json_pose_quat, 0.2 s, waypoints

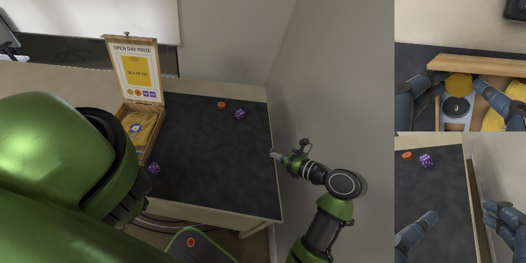R 563 -31 159, 69 33 -65, 43 -90 0, 62, tips 0 -40 145, 12 39 147, -12 39 147. L 182 662 47, 0 0 -100, 90 43 0, 34, tips 0 26 145, 12 -24 146, -12 -27 147. Base. Head 35 52. Camera 93 46 717, 51 36 -78, 58 -81 0
{"right": {"position": [0.563, -0.031, 0.159], "rotation": [0.094, -0.884, -0.201, -0.411], "gripper": 0.062, "thumb": [0.000, -0.040, 0.145], "index": [0.012, 0.039, 0.147], "middle": [-0.012, 0.039, 0.147]}, "left": {"position": [0.182, 0.662, 0.047], "rotation": [0.000, 0.534, 0.846, -0.001], "gripper": 0.034, "thumb": [0.000, 0.026, 0.145], "index": [0.012, -0.024, 0.146], "middle": [-0.012, -0.027, 0.147]}, "base": [0.000, 0.000, 0.000], "head": [0.619, 0.900]}

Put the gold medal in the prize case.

{"right": {"rotation": [0.093, -0.885, -0.199, -0.411], "thumb": [0.000, -0.040, 0.146]}, "left": {"position": [0.182, 0.662, 0.043], "rotation": [0.001, 0.536, 0.844, 0.004], "gripper": 0.020, "thumb": [0.000, 0.016, 0.143], "index": [0.012, -0.017, 0.144], "middle": [-0.012, -0.017, 0.145]}, "head": [0.616, 0.901]}
